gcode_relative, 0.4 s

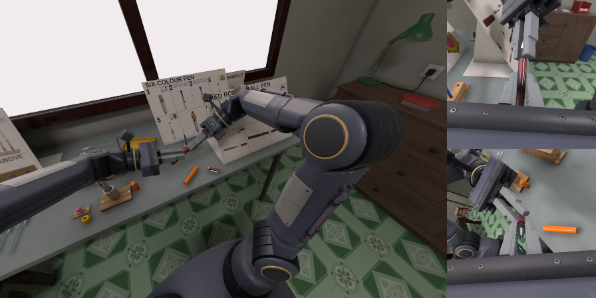R 414 -124 174, 6 82 -57, 61 -48 -63, 11. L 419 -77 150, -6 -96 -26, -100 7 0, 12. Base. Camera 43 -39 526, 62 -34 -71, -48 -88 0

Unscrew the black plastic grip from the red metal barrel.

T1 G91 G1 X-0.3 Y0.1 Z-0.3 A-16.8 B-39.1 C36.3 S0.0
T2 G91 G1 X0.0 Y0.0 Z0.0 A0.0 B0.0 C0.0 S0.2
